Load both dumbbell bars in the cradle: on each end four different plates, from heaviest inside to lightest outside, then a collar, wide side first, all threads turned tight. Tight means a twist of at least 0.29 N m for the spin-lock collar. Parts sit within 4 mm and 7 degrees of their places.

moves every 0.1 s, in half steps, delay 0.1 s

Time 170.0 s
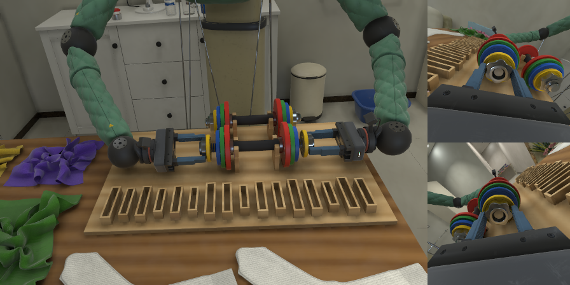C533 R486635455600500498499554416055e378591563 L552635454400501502502499600055e638602572

R508496503594500499500 L495494503382500502500
R508496503596500498500 L495494503382502502500
R506496504589500499510e501468463 L494496501389502503510
R506496504561498500509 L494496501424502501509
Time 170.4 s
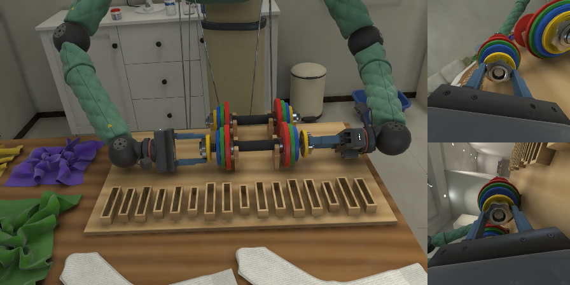C533 R486635455600500498500597475055e374583558 L552635455400500502501580560055e625612577

R506496504522498500500
R508496503466500500500 L498496501519500502500
R504498503420500501500 L502496504555500501500
R502498504395500502500 L502496504572500499500e530478480
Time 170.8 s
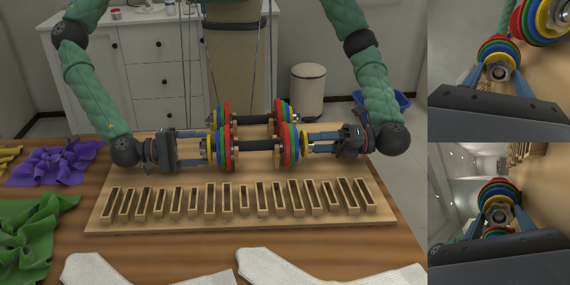C533 R488635455600500499499591460064e376585558 L552635454400500502501577564064e625612577

R501496502388500501500 L502496504578500498500
R502498504387500500500 L501496502578500498500
R502498504387500500500e535536516 L501496502576500499500
R501498502388500501500 L501496502576500499500
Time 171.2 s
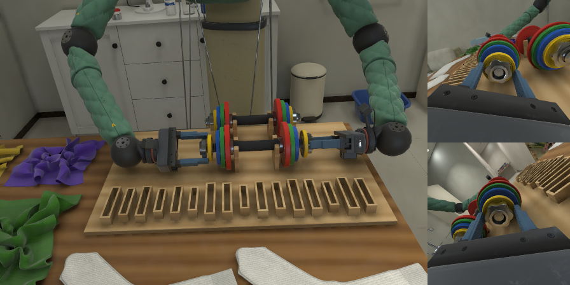C533 R488635456600500499499534406064e380593564 L552635454400500502502532595064e633607575

R498496501388500501500 L499496503576500499500
R499496503390500500500 L499496503576500499500
R499496503387500500500e535528511 L499496503576500499500
R500496504386500500500 L499496503576500499500
